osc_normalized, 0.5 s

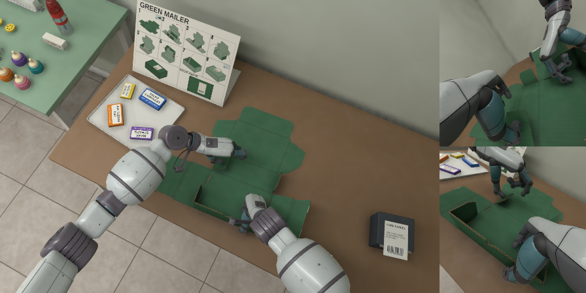R 611 -79 29, -28 16 -95, 95 18 -25, 35, tips 22 17 153, 22 91 153, 8 54 91. L 790 36 60, 15 -36 -92, -38 84 -39, 40, tips 22 -16 143, 22 -98 144, 9 -54 93. Base. Camera 340 -93 1260, 37 14 -92, 37 -93 0

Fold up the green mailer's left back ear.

[-0.004, 0.005, -0.006, 0.000, 0.000, 0.000, 0.43, 0.000, 0.000, 0.000, 0.000, 0.000, 0.000, 0.000, 0.000, 0.000, 0.004, -0.089, -0.182, 0.130, 0.058, -0.001, 0.35, 0.012, -0.016, -0.011, 0.000, 0.000, 0.000, 0.000, 0.000, 0.000, 0.000, 0.000, 0.000]
